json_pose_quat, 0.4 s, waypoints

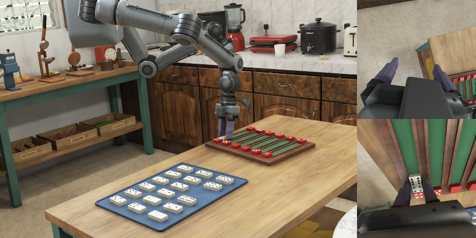R 484 -161 860, -16 -13 -98, 62 -79 0, 34. L 580 255 1057, 41 7 -91, 33 -94 7, 94. Base. Camera 341 -1944 1434, -2 96 -27, 100 0 -8
{"right": {"position": [0.484, -0.161, 0.860], "rotation": [0.035, 0.940, 0.325, -0.099], "gripper": 0.034}, "left": {"position": [0.580, 0.255, 1.057], "rotation": [0.000, -0.961, -0.174, -0.214], "gripper": 0.094}, "base": [0.000, 0.000, 0.000]}

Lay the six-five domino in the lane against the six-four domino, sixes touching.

{"right": {"position": [0.484, -0.161, 0.881], "rotation": [0.035, 0.940, 0.325, -0.098], "gripper": 0.044}}
